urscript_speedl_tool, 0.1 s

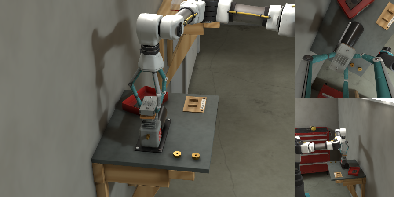R -16 871 1461, 0 100 0, 98 0 -20, 57, tips 0 -40 199, 26 19 198, -26 20 199. Base. Camera 1832, -2 50 87, 100 4 0

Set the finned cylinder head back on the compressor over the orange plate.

speedl(in_tool([0.000, 0.000, 0.000, 0.00, 0.00, 0.00]), a=5)
rq_move(194)
set_thumb([0.000, 0.000, 0.000])
set_index([0.000, 0.000, 0.000])
set_middle([0.000, 0.000, 0.000])
set_base([0.000, 0.000, 0.00])
